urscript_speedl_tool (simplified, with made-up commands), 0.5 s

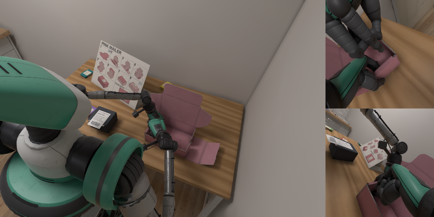R -13 834 601, -18 88 44, -30 -47 83, 0, tips 21 42 81, 19 36 120, 6 43 74, -10 40 66, -22 38 60. L -4 915 659, -19 97 12, -81 -23 53, 5, tips 15 -34 124, 23 -55 124, 6 -53 123, -10 -43 59, -22 -41 53. Base. Camera 937, 5 74 67, 100 -6 0

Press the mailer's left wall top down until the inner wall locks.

right: speedl(in_tool([-0.069, -0.124, -0.143, 0.32, -0.07, -0.03]), a=5)
right: rq_move(255)
right: set_thumb([0.000, 0.000, 0.000])
right: set_index([-0.007, 0.034, 0.016])
right: set_middle([0.000, 0.000, 0.000])
right: set_ring([0.000, 0.000, 0.000])
right: set_little([0.000, 0.000, 0.000])
left: speedl(in_tool([0.014, 0.024, 0.005, -0.01, -0.02, 0.08]), a=5)
left: rq_move(255)
left: set_thumb([0.001, -0.002, 0.000])
left: set_index([0.000, 0.000, 0.000])
left: set_middle([0.000, 0.000, 0.000])
left: set_ring([0.000, -0.002, -0.003])
left: set_little([-0.001, -0.001, -0.002])
set_base([0.000, 0.000, 0.000])
